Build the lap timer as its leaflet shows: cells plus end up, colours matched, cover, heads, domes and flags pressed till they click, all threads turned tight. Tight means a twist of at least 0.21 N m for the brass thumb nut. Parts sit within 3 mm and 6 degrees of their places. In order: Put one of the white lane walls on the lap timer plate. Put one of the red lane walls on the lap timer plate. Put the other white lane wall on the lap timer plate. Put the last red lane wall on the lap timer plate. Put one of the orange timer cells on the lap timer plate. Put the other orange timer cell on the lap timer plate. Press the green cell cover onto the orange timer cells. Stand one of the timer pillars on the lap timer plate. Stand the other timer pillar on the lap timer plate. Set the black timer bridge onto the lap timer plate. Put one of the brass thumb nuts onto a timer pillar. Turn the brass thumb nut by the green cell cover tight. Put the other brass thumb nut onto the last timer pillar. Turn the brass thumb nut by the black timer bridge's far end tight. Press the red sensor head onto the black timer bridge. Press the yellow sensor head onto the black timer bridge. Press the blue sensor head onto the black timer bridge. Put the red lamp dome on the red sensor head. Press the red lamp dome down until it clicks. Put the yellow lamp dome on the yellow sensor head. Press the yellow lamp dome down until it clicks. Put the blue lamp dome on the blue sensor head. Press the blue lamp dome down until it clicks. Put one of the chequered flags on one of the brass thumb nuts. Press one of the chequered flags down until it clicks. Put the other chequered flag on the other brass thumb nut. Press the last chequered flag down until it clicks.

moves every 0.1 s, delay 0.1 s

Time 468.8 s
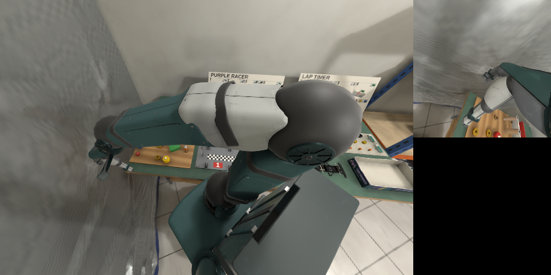C554 R418614301500600499403500526096t515488623i521606624m504606625e528532277

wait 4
Re498495501
hold
R500501500e497491501
Re496490501
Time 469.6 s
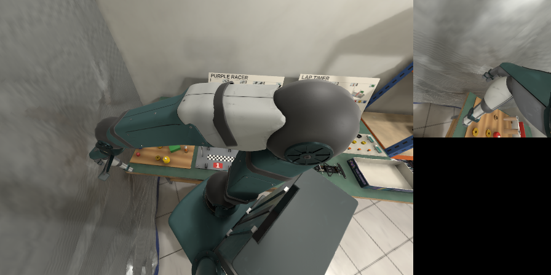C554 R418615301500600499403500526096t515488623i521606624m504606625e527531277

Re496489501
Re496490501
Re495488501
Re494487502
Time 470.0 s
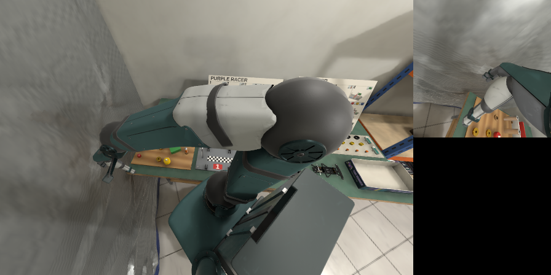C554 R418619301500600499403500526096t515488623i521606624m504606625e526532277

Re493486502
Re492484502
Re491483502
Re490483503
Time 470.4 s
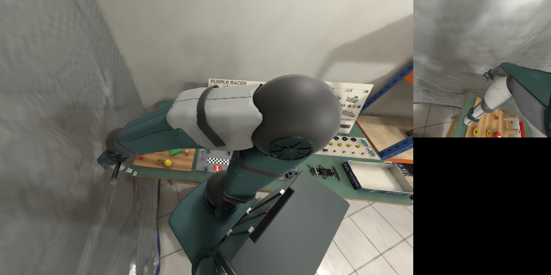C554 R418625301500600499403500526096t515488623i521606624m504606625e523531278

R500501500e489482503
Re488481503
Re487480503
Re486480504
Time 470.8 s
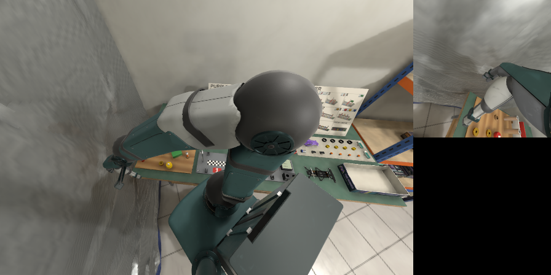C554 R418633301500600499403500526096t515488623i521606624m504606625e518531279

Re485480504
Re484480504
Re483480504
Re482481505
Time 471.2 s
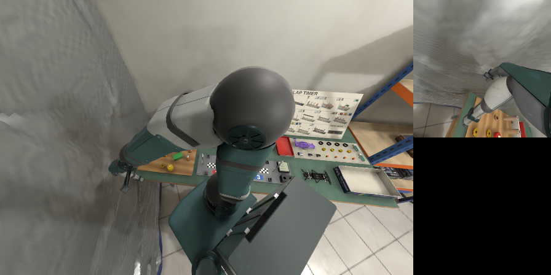C554 R418642301500600499403500526096t515488623i521606624m504606625e511531281

Re481481505
Re481481505
Re480482505
Re480483505
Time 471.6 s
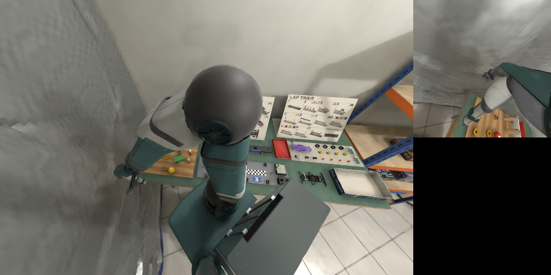C554 R418651301500600499403500526096t515488623i521606624m504606625e503531283

Re479484505
Re479484506
Re478485506
Re478486506
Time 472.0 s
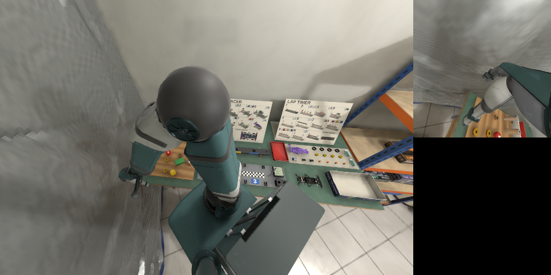C554 R418659301500600499403500526096t515488623i521606624m504606625e494533285

Re478487506
Re478488506
Re478489506
Re478490506
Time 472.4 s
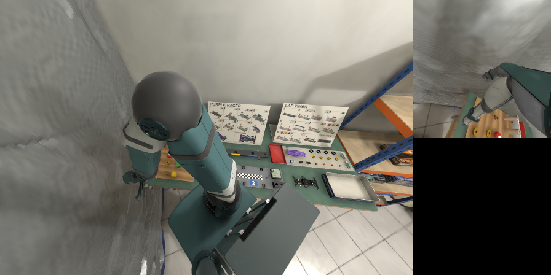C554 R418668301500600499403500526096t515488623i521606624m504606625e484536288

Re478491506
Re478491506
Re478492506
Re478493506
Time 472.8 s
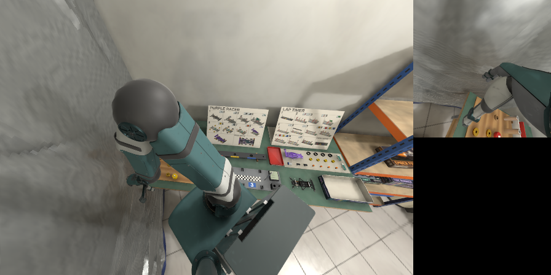C554 R418677301500600499403500526096t515488623i521606624m504606625e474540290

Re479494506
Re480494505
R500499500e480495505
Re480495505
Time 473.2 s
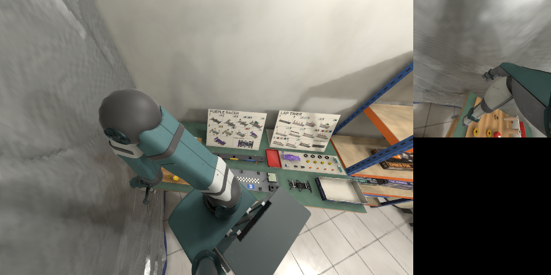C554 R418685301500600499403500526096t515488623i521606624m504606625e465546293

Re480497505
Re481497505
Re482498505
Re483498504
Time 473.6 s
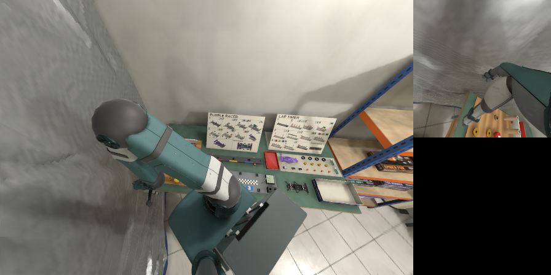C554 R418695301500600499403500526096t515488623i521606624m504606625e454555295

Re486499504
Re489499503
R501499500e491499503
Re492499502
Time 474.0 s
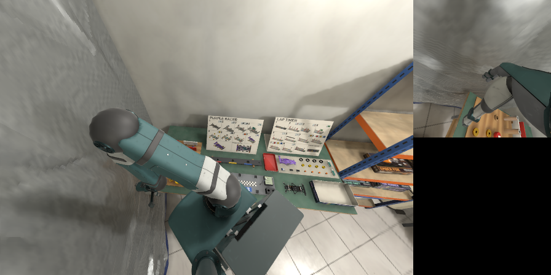C554 R418702301500600499403500526096t515488623i521606624m504606625e449561297

Re492499502
Re493500502
hold
Re496499501
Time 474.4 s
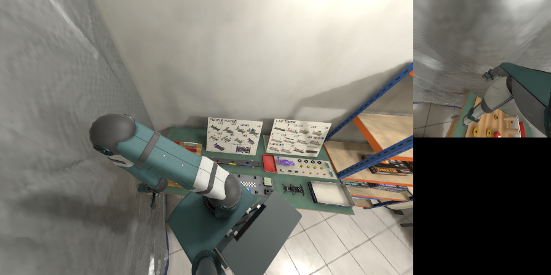C554 R418706301500600499403500526096t515488623i521606624m504606625e446565298

R500499500
Re496499501
hold
hold
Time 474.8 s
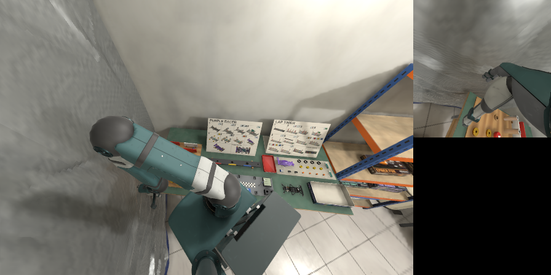C554 R418708301500600499403500526096t515488623i521606624m504606625e444567298

hold
hold
Rt519509500i500498500m500488500
Rt524519501i501490503m500475501
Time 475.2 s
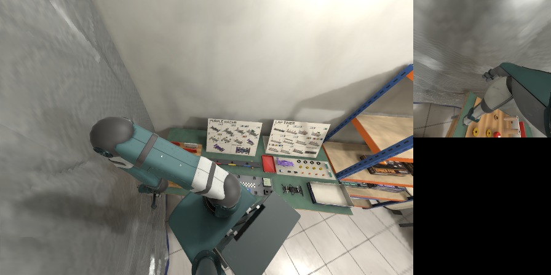C554 R418709301500600499403500526096t516488623i521605624m504606625e444568298

Rt520533500i501475504
Rt510544497i502475503m499480500
Rt504545492i501474501m500481499
Rt502535490i499475497m500482498
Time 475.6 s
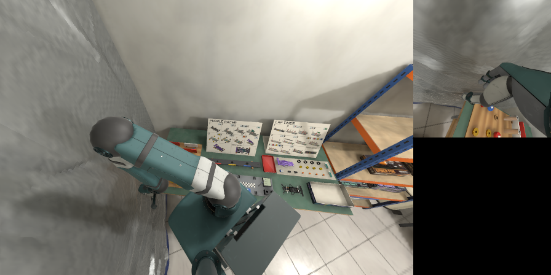C554 R418709301500600499403500526034t540530623i523579628m503577626e444568298

Rt503519493i498476495m501482497
Rt504508495i498481494m501482495
Rt505503498i499487494m501486496
Rt506501498i499492496m500492497
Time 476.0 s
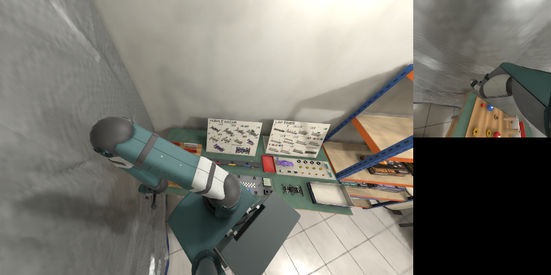C554 R418709301500600499403500526000t545556614i521551623m505553622e444568298

Rt506501498
Rt506501497
R500500501500501500500t506501498
R501501507497505500500t505500498
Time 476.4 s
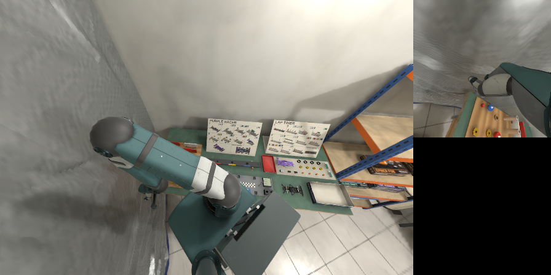C554 R418709301500600499403500526000t552557611i520545620m504548620e444568298

R501503513495511499500t504500498
R501505520492517499500
R501506526490521499500
R502506529489523499500
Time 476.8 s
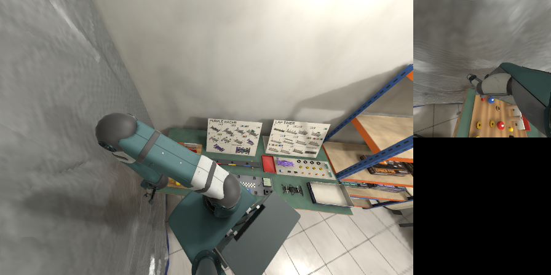C554 R418710307500599489410505544000t557557609i520545620m504548620e445569302

R502506529489523499500
R503507529489524499500
R503507530490524499500
R503507530490524500500
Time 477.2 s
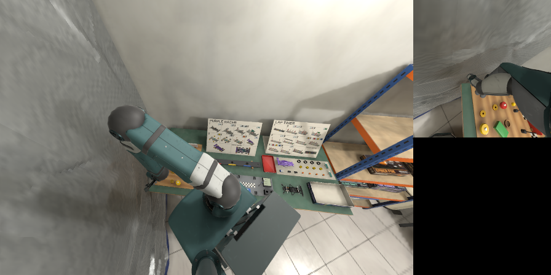C554 R419713318495596474432516572000t557557609i520545620m504548620e447570311

R504507530490524500500
R504507530491524500500
R504508530491523500500
R504508531491524500500
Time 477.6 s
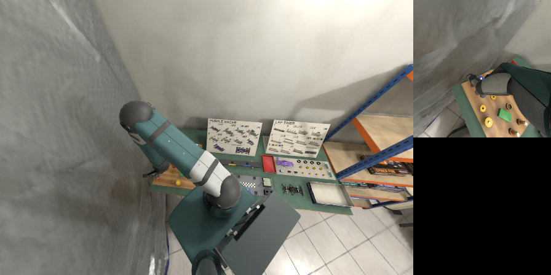C554 R419716330483591463462528588000t557557609i520545620m504548620e450573319

R504507531491524500500
R505507530491524500500
R505508530491524500500
R504508531492525501500
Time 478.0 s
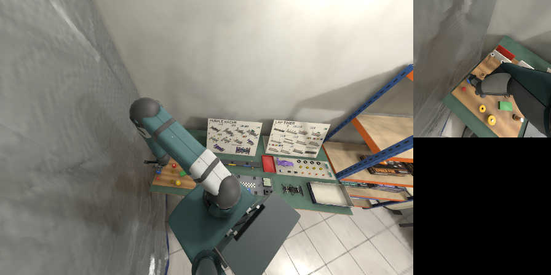C554 R420720342468586460496541591000t557557609i520545620m504548620e453576327

R504508531492525501500
R505508531492524500500
R505508530492525500500
R504508530492525500500
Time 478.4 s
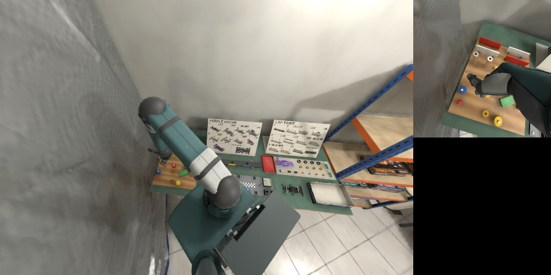C554 R421723356453581464529552580000t557557609i520545620m504548620e456581334

R504508531492525500500
R504508531493525500500
R504508531493525499500
R503508531493525499500
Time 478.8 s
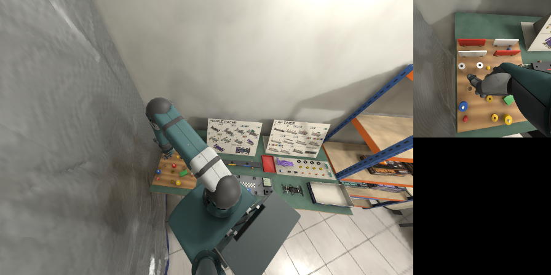C554 R421727369441577476556560557000t557557609i520545620m504548620e458586339

R503508531493525499500
R503508531494525499500
R502508531494526499500
R502508532494526498500
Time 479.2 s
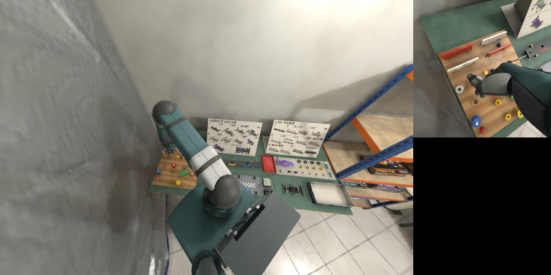C554 R422730383436577492573563525000t557557609i520545620m504548620e460593344

R502509531494525498500
R501514529495524497500
R501520526496521498500
R500521516498513499500
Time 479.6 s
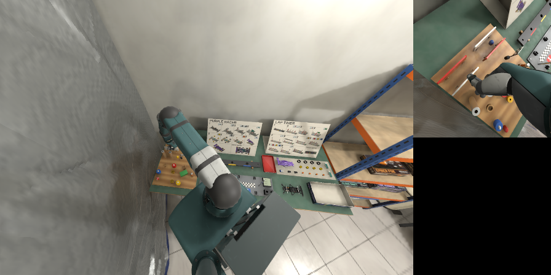C554 R423736397440579509579561490000t557557609i520545620m504548620e462604349

R500518506499505499500
R500510501
hold
hold
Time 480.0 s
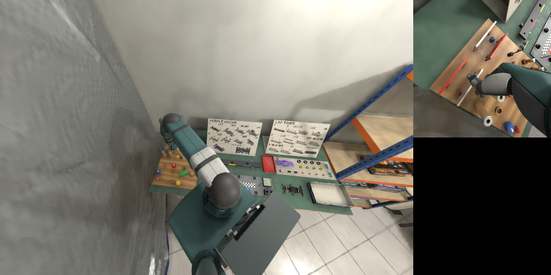C554 R423742400441580512578560483000t557557609i520545620m504548620e463614350

R500500500
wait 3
R501505500
R502511501
R502517501500501500500
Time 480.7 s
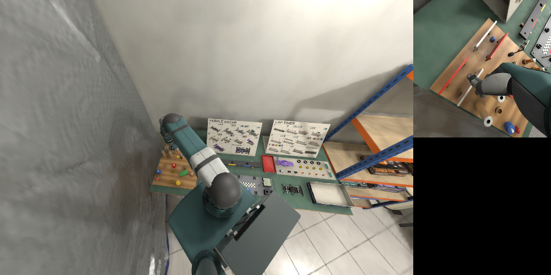C554 R423743400441580512578560483000t557557609i520545620m504548620e463615350

R501521501
R501517503
R501511504
hold
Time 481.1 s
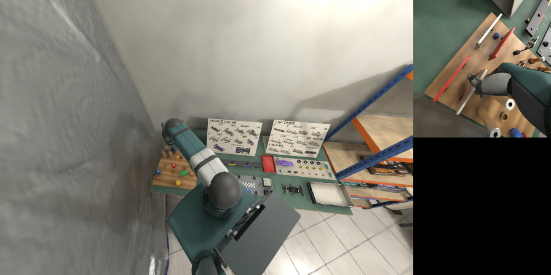C554 R424751401442580513578560482000t557557609i520545620m504548620e463623350

R501502500
R500500500
hold
hold
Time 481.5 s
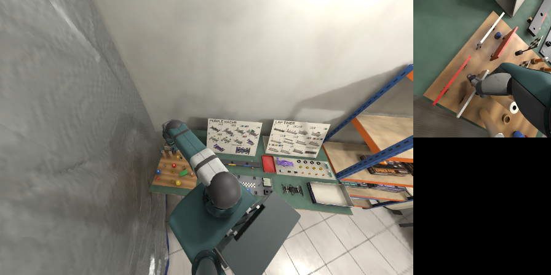C554 R424752402441580513578560482000t557557609i520545620m504548620e464625350

hold
Rt491509497
hold
Rt492508498
Rt493504500
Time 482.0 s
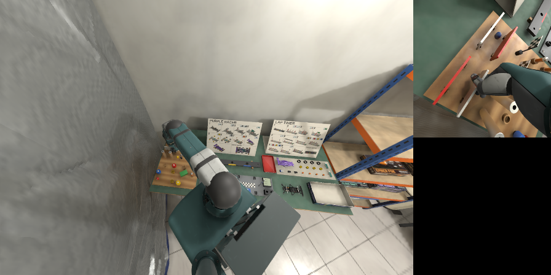C554 R424752402441580513578560482000t549565607i520545620m504548620e464625350

Rt494502501
Rt494501501
Rt494500502
Rt494499502i501502500
